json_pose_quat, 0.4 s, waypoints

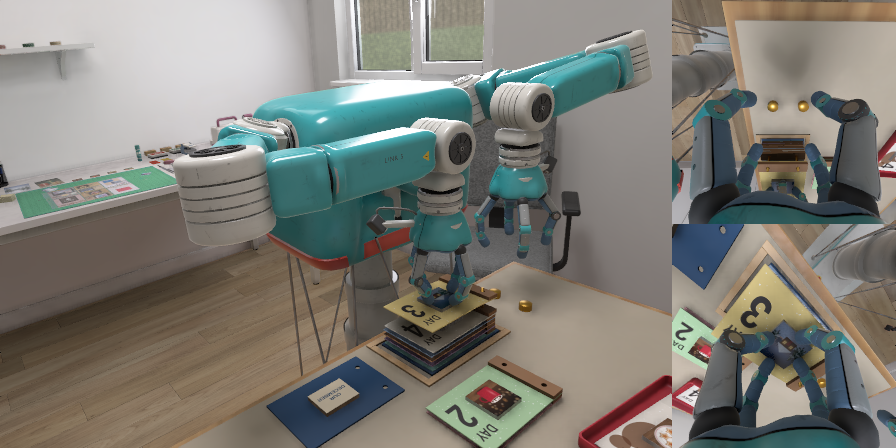R 351 -165 949, 1 -1 -100, -1 100 -1, 34, tips 0 -23 122, 25 0 123, 0 24 122, -25 0 123. L 351 17 974, 1 0 -100, 70 71 1, 79, tips 0 46 124, 46 0 123, 0 -47 123, -47 0 123. Base. Camera 780 -653 1308, -76 55 -36, 61 79 -8
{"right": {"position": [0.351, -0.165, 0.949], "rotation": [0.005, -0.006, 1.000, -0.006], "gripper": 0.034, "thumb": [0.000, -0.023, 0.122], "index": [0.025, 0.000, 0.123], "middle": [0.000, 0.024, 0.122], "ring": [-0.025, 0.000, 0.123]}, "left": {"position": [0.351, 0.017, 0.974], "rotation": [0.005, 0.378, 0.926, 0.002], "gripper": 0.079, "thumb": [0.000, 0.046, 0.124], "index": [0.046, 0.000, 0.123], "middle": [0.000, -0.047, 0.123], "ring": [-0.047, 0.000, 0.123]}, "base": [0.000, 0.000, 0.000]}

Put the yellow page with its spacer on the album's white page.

{"right": {"position": [0.351, -0.165, 0.942], "gripper": 0.019, "thumb": [0.000, -0.018, 0.120], "index": [0.015, 0.000, 0.118], "middle": [0.000, 0.015, 0.119], "ring": [-0.015, 0.000, 0.119]}, "left": {"gripper": 0.080, "thumb": [0.000, 0.046, 0.123], "index": [0.046, 0.000, 0.124]}, "base": [0.000, 0.000, -0.001]}
